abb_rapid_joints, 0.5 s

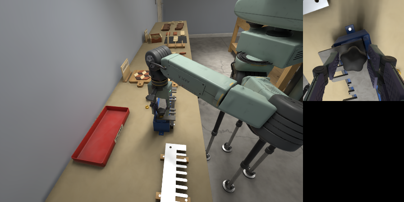R joints -54 105 72 120 68 97 -112, 610 -65 132, 0 0 -100, 68 -74 0, 47. Torso joints 618. Base. Camera 776 344 565, -22 -73 -65, -93 36 -8
MoveAbsJ [-53.6,105.0,72.4,119.8,68.0,97.0,-112.5], vmax, fine, tool0;
g_MoveTo 47.2;
Set_torso [618.0];
Set_base [0.0,0.0,0.0];

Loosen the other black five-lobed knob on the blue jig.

MoveAbsJ [-52.8,103.2,71.3,119.6,68.9,99.2,-49.8], vmax, fine, tool0;
Set_torso [617.1];
